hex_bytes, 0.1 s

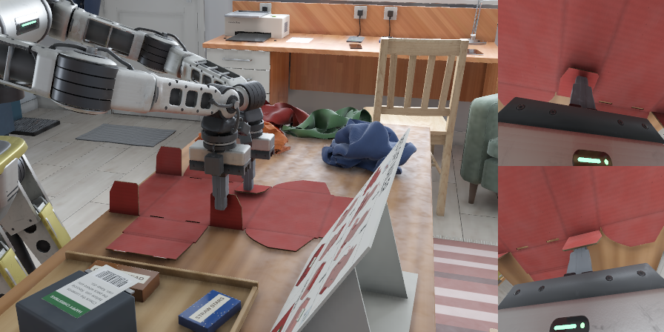R -53 475 1044, 1 100 1, 96 0 -29, 0. L 2 511 1228, 1 100 0, -96 1 29, 0. Base. Camera 534, 0 35 93, 100 -1 0

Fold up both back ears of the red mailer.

87D80085C8007F57FFFF6800800800800800800FFF800800800
